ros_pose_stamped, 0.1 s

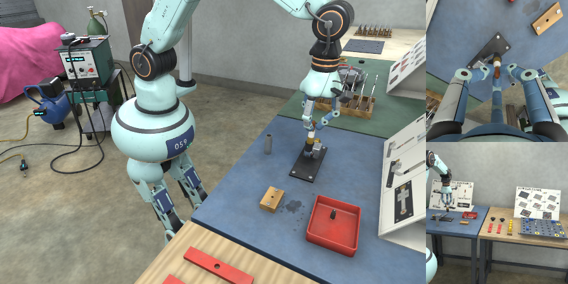R 521 57 162, 0 0 -100, -92 -40 0, 11, tips 0 -14 147, 11 7 146, -11 7 147. Base. Camera 701 -571 518, -54 64 -55, 78 62 -4
pose: {position: {x: 0.5209, y: 0.0569, z: 0.1623}, orientation: {x: 0.836, y: -0.549, z: 0.000, w: 0.002}}
gripper: {position: 0.0110}
thumb: {thumb_x: 0.0000, thumb_y: -0.0138, thumb_z: 0.1465}
index: {index_x: 0.0114, index_y: 0.0072, index_z: 0.1462}
middle: {middle_x: -0.0114, middle_y: 0.0067, middle_z: 0.1468}
base: {forward: 0.0000, left: 0.0000, turn_left: 0.000}

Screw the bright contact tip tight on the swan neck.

pose: {position: {x: 0.5209, y: 0.0569, z: 0.1623}, orientation: {x: 0.935, y: -0.355, z: 0.001, w: 0.001}}
gripper: {position: 0.0182}
thumb: {thumb_x: 0.0000, thumb_y: -0.0174, thumb_z: 0.1458}
index: {index_x: 0.0144, index_y: 0.0082, index_z: 0.1462}
middle: {middle_x: -0.0154, middle_y: 0.0092, middle_z: 0.1461}
base: {forward: -0.0001, left: 0.0000, turn_left: 0.000}
